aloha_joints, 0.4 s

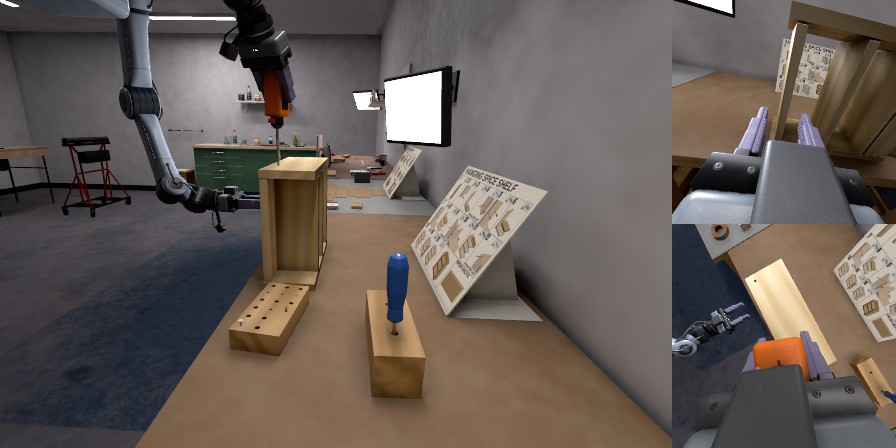R joints 61 39 -72 116 -63 -22 87, 451 -25 1294, 24 50 -83, 90 -44 0, 46. L joints -11 13 -44 51 52 40 41, 368 204 998, 99 -14 -1, -14 -99 0, 45. Torso joints 780. Base. Camera 519 -817 1227, 8 96 -28, 100 -8 2
[-0.192, 0.221, -0.761, 0.894, 0.907, 0.701, 0.724, 0.48, 1.066, 0.685, -1.252, 2.021, -1.095, -0.390, 1.516, 0.49, 0.780, 0.000, 0.000, 0.000]

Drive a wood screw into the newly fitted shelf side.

[-0.196, 0.225, -0.763, 0.902, 0.908, 0.698, 0.723, 0.48, 1.040, 0.689, -1.264, 2.021, -1.060, -0.424, 1.499, 0.38, 0.779, 0.000, 0.000, 0.000]
